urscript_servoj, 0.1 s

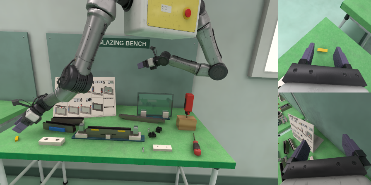R joints -20 31 -33 140 -18 -41 -148, 329 -115 366, 85 40 -34, 42 -91 0, 94. L joints -5 20 16 64 -34 -58 -83, 285 636 70, -4 77 -64, 100 6 1, 56. Torso joints 682. Base. Camera -591 440 455, 84 -48 -26, -49 -87 4
servoj([-0.3480, 0.5358, -0.5782, 2.4348, -0.3187, -0.7077, -2.5822]) # right
rq_move(0) # right
servoj([-0.0920, 0.3533, 0.2780, 1.1101, -0.5879, -1.0204, -1.4485]) # left
rq_move(103) # left
set_torso([0.682])
set_base([0.000, 0.000, 0.0000])

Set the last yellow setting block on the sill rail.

servoj([-0.3474, 0.5367, -0.5783, 2.4347, -0.3176, -0.7076, -2.5821]) # right
servoj([-0.0745, 0.3571, 0.2789, 1.0855, -0.5899, -1.0220, -1.4419]) # left
set_base([0.000, 0.000, 0.0004])
